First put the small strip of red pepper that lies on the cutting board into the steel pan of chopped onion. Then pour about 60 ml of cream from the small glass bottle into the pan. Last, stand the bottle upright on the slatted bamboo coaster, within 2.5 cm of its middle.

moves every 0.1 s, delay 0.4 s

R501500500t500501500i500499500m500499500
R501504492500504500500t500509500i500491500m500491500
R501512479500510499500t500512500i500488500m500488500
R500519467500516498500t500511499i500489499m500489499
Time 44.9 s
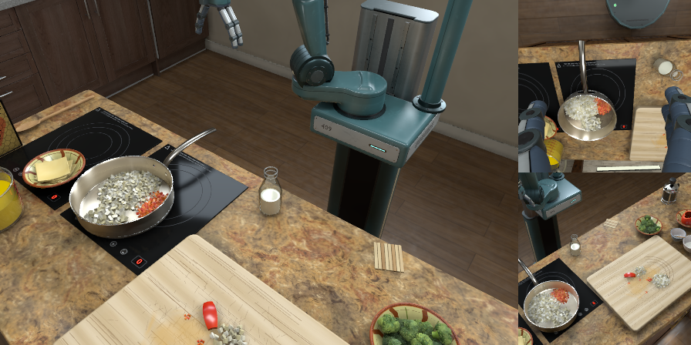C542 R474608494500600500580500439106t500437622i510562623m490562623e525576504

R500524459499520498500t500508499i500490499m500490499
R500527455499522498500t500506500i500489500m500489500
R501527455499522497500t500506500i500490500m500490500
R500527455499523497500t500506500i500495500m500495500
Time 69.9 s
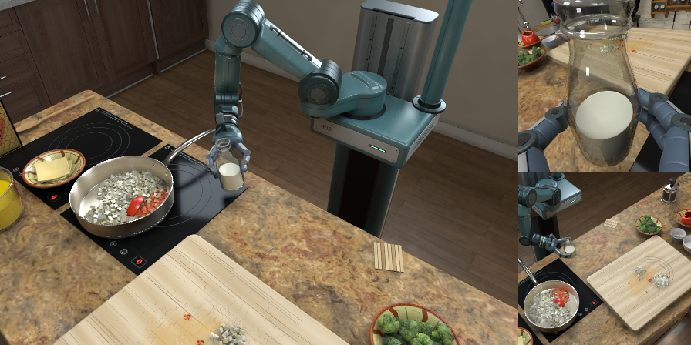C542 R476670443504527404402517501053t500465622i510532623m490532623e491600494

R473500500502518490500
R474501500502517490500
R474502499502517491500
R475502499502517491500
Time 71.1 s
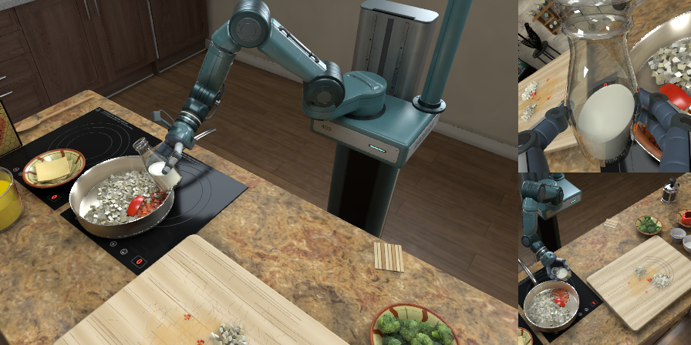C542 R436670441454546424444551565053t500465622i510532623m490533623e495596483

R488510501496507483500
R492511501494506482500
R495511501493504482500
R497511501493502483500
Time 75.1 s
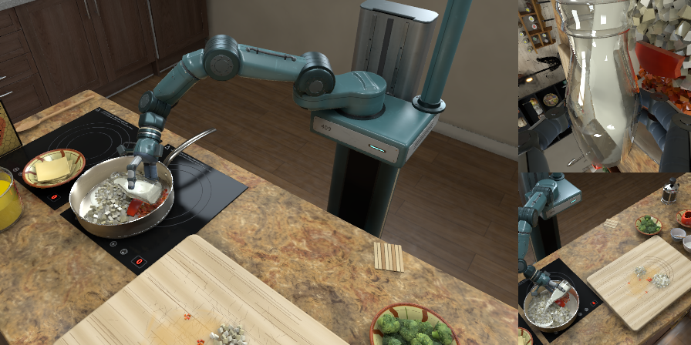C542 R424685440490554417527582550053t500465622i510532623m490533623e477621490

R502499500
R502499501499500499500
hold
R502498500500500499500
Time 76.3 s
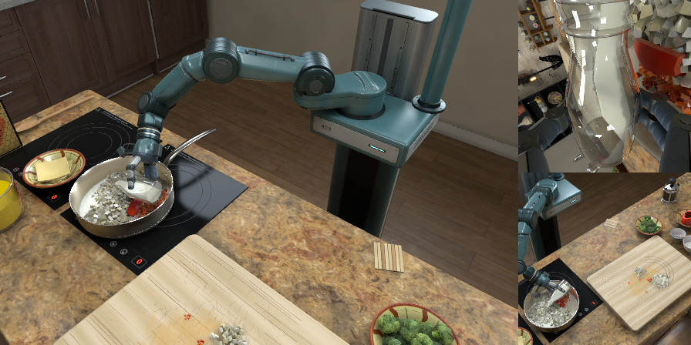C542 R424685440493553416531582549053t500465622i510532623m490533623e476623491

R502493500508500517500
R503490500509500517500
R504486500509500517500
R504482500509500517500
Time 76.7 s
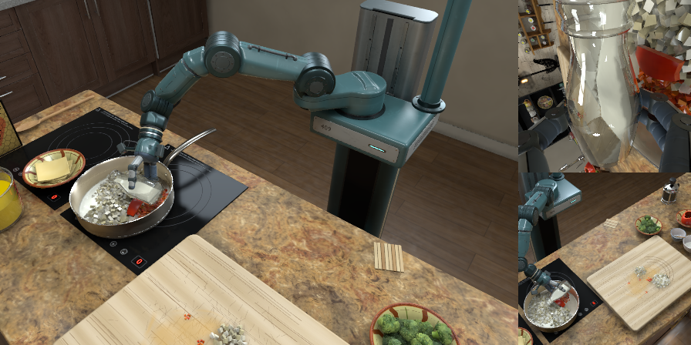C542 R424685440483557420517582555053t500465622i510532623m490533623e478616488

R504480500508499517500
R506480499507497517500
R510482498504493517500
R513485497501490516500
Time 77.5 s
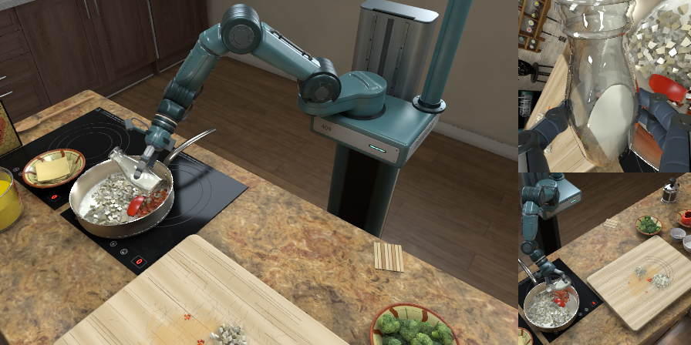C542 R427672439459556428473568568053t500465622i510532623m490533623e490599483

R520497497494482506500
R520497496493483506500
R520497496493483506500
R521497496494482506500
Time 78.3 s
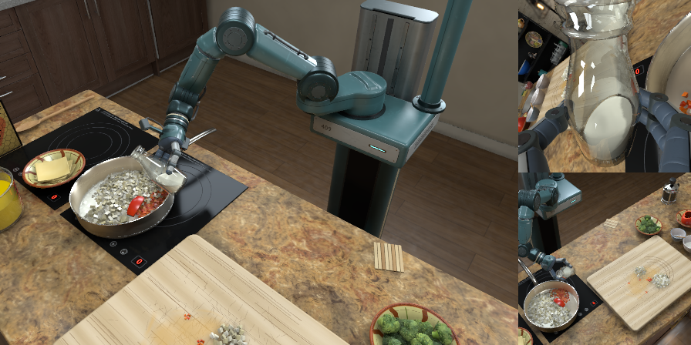C542 R444669436492536407432566531053t500465622i510532623m490533623e485604488

R521497495494483507500
R523497495494482507500
R525497494494482506500
R526498493494483506500
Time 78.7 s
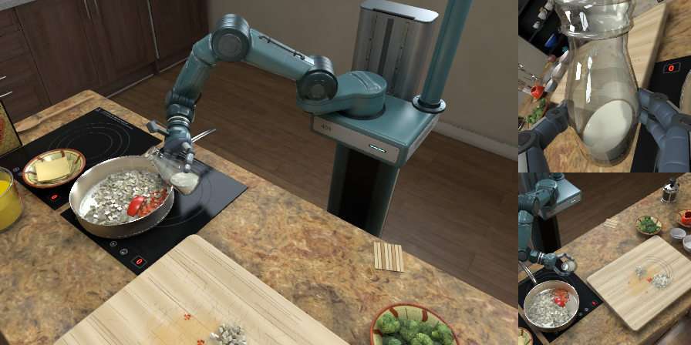C542 R452668434513527404421561506053t500465622i510532623m490533623e482608488

R529498492494483506500
R533499492494482507500
R539500490494483507500
R545502488494483506500
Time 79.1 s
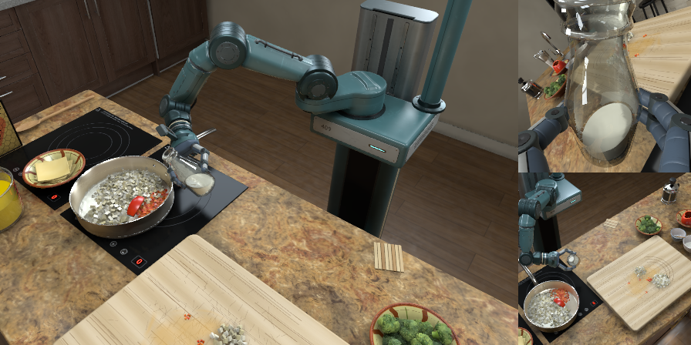C542 R463667431535520409417553480053t500465622i510532623m490533623e481612486

R550502487494483506500
R553503487494484506500
R555504486494484506500
R555504486495484506500
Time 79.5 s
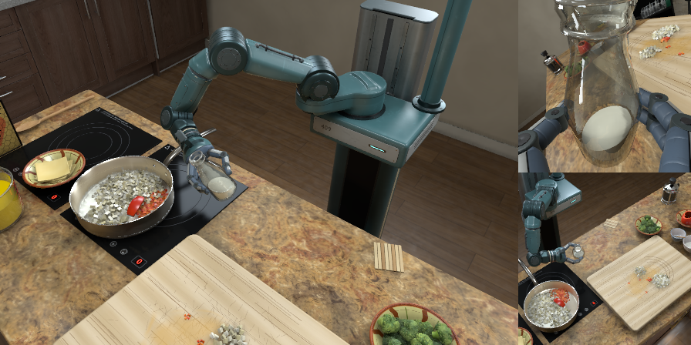C542 R479668428555517418421542455053t500465622i510532623m490533623e482612479

R555504486495484506500
R554504487495484506500
R554504487495484505500
R554504487494484505500
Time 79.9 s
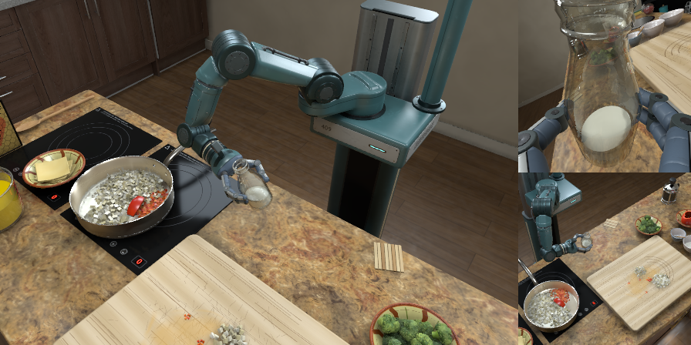C542 R502669422572516432431531434053t500465622i510532623m490533623e487609468

R554504486494484506500
R554503486495485506500
R554503487495485506500
R554504487494484506500
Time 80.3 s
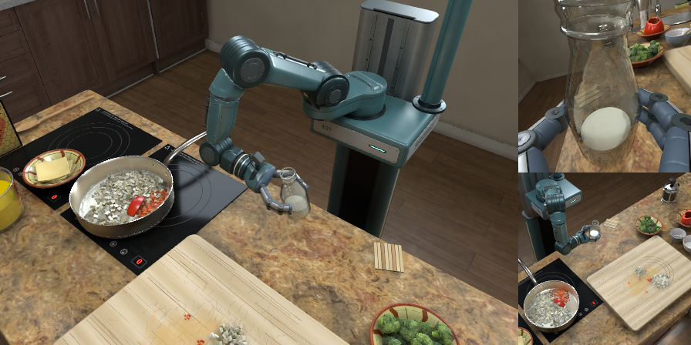C542 R526672417584517449447519418053t500465622i510532623m490533623e494607455

R554505487494485506500
R553506487495486505500
R548512489496489504500
R541518491497492503500
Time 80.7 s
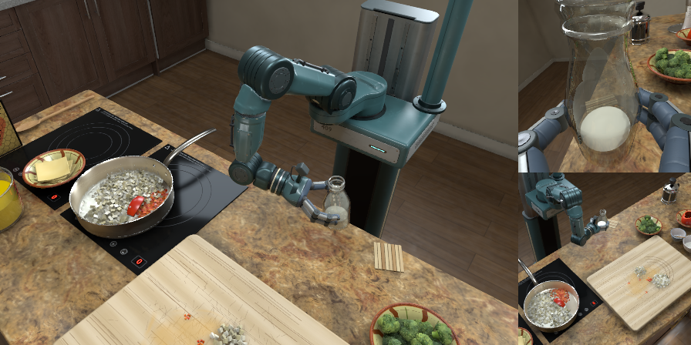C542 R549674411592521468466508406053t500465622i510532623m490533623e507606439

R529519494
R519516497
R509509500500500500500
hold
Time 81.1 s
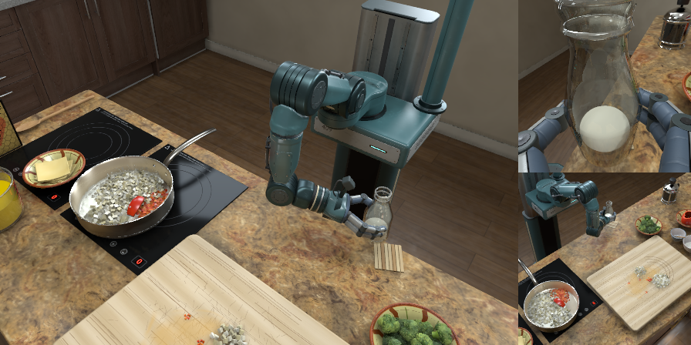C542 R570679406595526483482500402053t500465622i510532623m490533623e522608426

hold
hold
R500499501
hold
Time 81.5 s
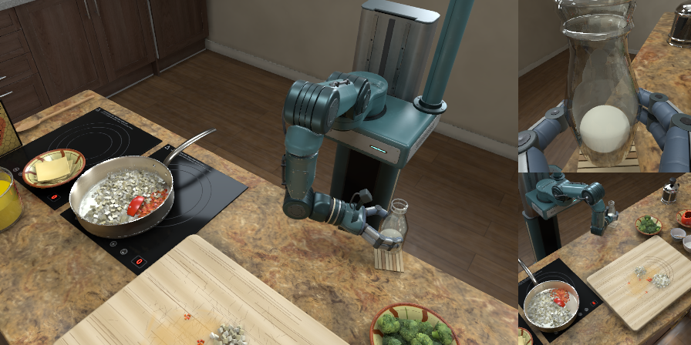C542 R575684405595526484483500401053t500465622i510532623m490533623e525612422

R499499502
R498499502
hold
hold
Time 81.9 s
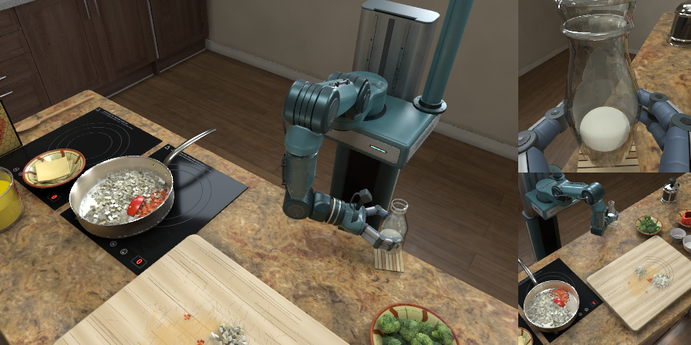C542 R575684405595526484483500401053t500465622i510532623m490533623e525612422

hold
hold
hold
hold
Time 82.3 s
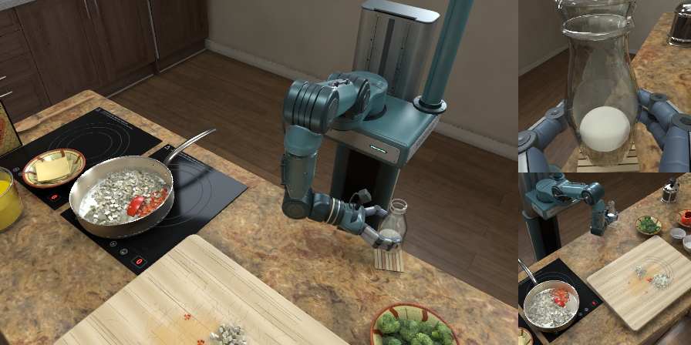C542 R575684405595526484483500401053t500465622i510532623m490533623e525612422

R501501501
R504512501
R506523500
R505523500
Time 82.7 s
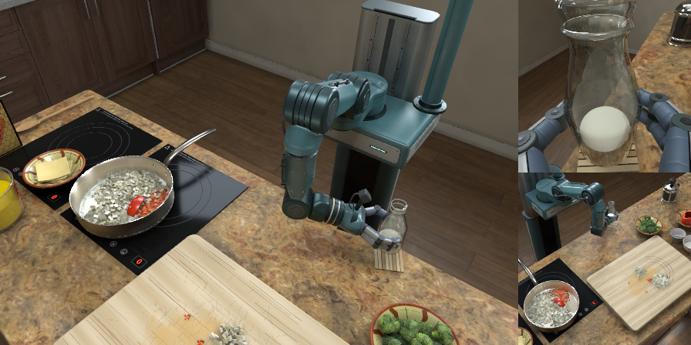C542 R575684405595526484483500401053t500465622i510532623m490533623e525612422

R502517501
R500508502
hold
hold
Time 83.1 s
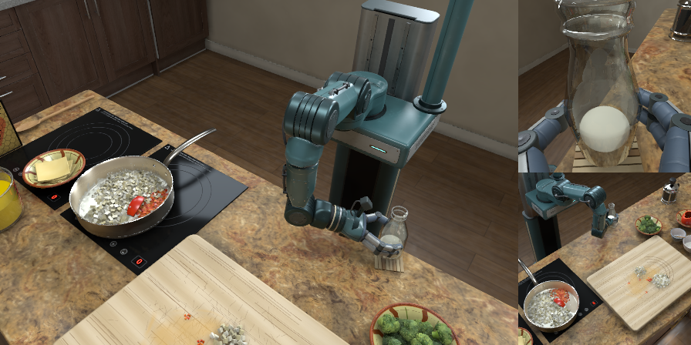C542 R577692405595526484483500401053t500465622i510532623m490533623e525620419

hold
hold
R500500502t500518497i500484497m500484497
R500501502t500504500i500496500m500496500
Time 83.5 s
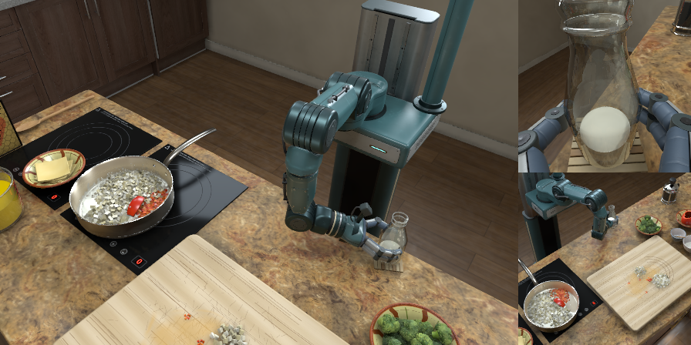C542 R577694405595526484483500401053t500465622i510532623m490533623e525622418

Rt500499500i500501500m500501500
Rt500498500i500502500m500502500
R500500501t500497500i500503500m500503500
Rt500495500i500506500m500505500
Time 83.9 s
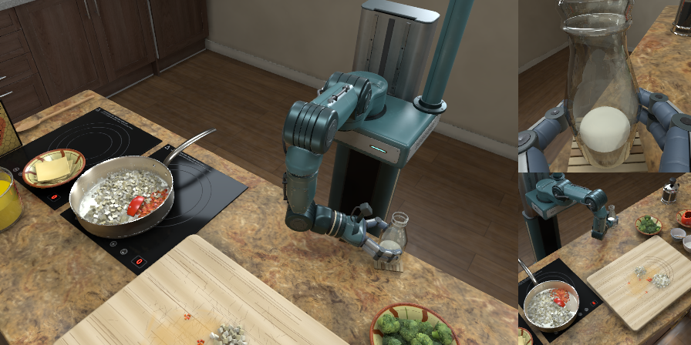C542 R577694405595526484483500401054t500464622i510533623m490533623e525622418

Rt500487500i500514500m500513500
R498499502t500481500i500519500m500519500
R492496503t500480500i500519500m500519500
R484492504t500488500
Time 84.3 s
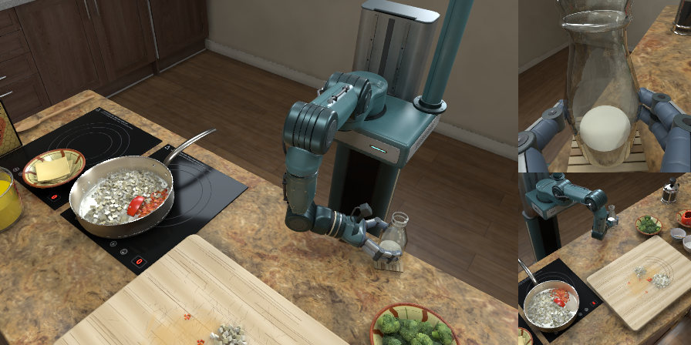C542 R577694405595526484483500401062t500461622i510536623m490537623e525622418

R475488506i500509499m500509499
R469485508t500497500
R466484508
R467484508
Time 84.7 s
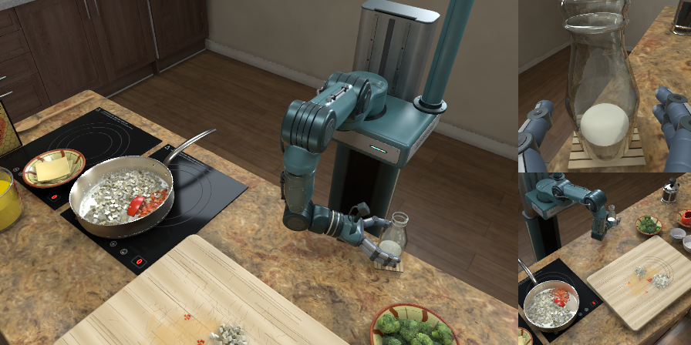C542 R574693405595526484483500401105t500439622i510558624m490558624e522621420

R472487506
R480490505
R490495503
R497498502
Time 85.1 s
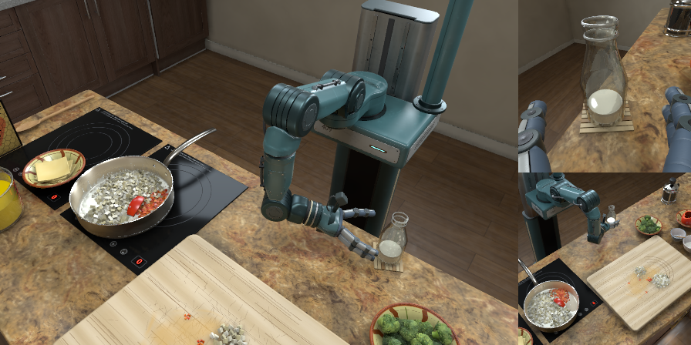C542 R560687408595526483483500401106t500436622i510563623m490563623e513616428

hold
hold
hold
hold
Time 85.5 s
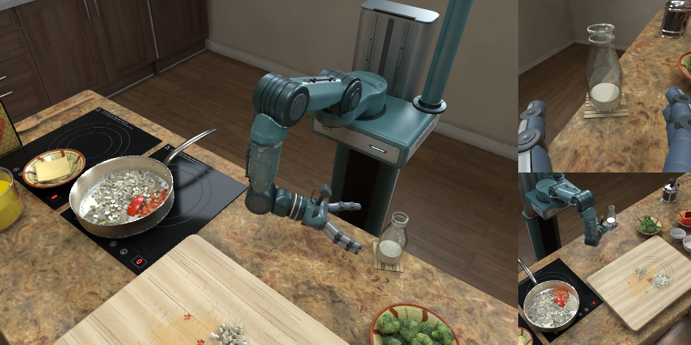C542 R554684409595526484483500401106t500436622i510563623m490563623e511614431

hold
hold
hold
hold
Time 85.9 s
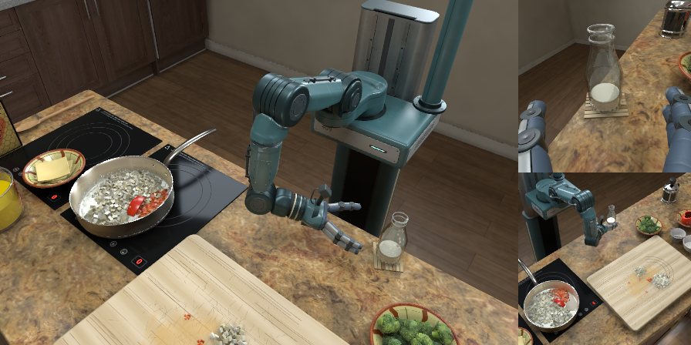C542 R554684409595526484483500401106t500436622i510563623m490563623e511614431

hold
hold
hold
hold
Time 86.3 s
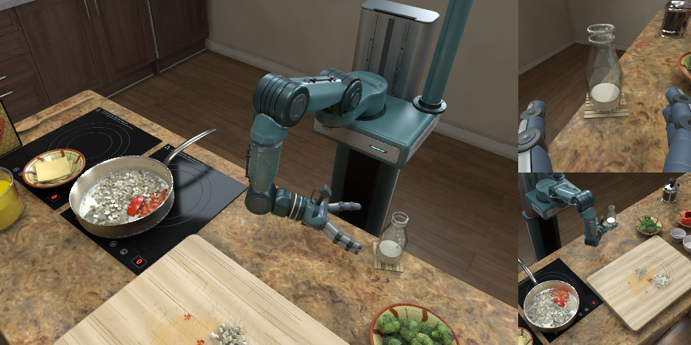C542 R554684409595526484483500401106t500436622i510563623m490563623e511614431

hold
hold
hold
hold
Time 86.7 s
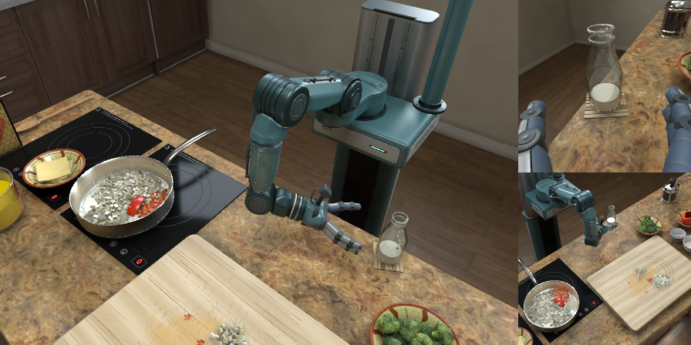C542 R554684409595526484483500401106t500436622i510563623m490563623e511614431

hold
hold
hold
hold
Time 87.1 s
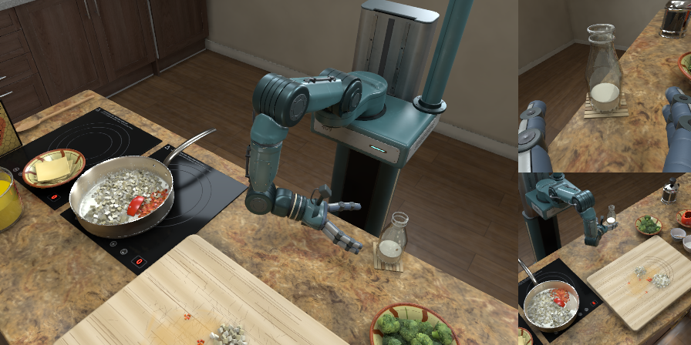C542 R554684409595526484483500401106t500436622i510563623m490563623e511614431

hold
hold
hold
hold
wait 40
done
